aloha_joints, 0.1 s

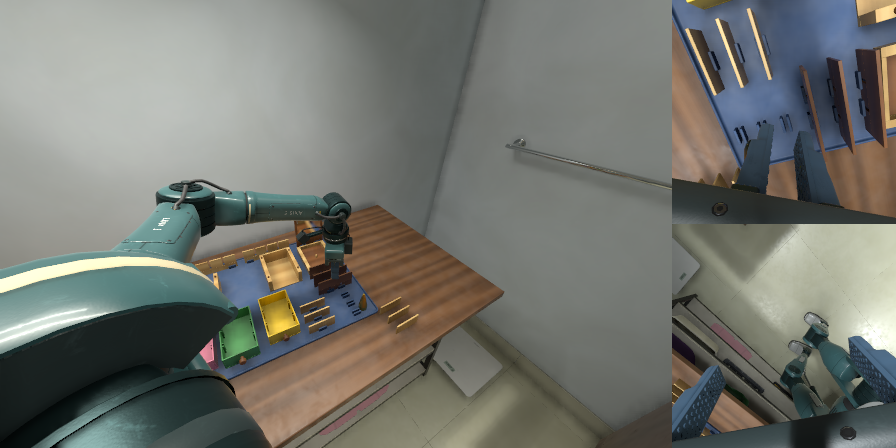R joints -19 130 35 113 -51 85 90, 370 -278 420, -1 -1 -100, -76 -65 1, 110. L joints 74 61 -89 86 -97 76 -26, 480 381 124, 0 0 -100, 79 61 0, 20. Torso joints 458. Base. Head 40 34. Camera 97 57 625, 63 53 -56, 64 -77 0
[1.283, 1.067, -1.553, 1.508, -1.698, 1.332, -0.462, 0.18, -0.325, 2.272, 0.612, 1.979, -0.897, 1.479, 1.572, 1.00, 0.458, 0.000, 0.000, 0.000, 0.699, 0.593]

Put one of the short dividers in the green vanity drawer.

[1.280, 0.918, -1.539, 1.447, -1.723, 1.349, -0.179, 0.18, -0.325, 2.271, 0.612, 1.979, -0.897, 1.479, 1.572, 1.00, 0.458, 0.000, 0.000, 0.000, 0.699, 0.594]
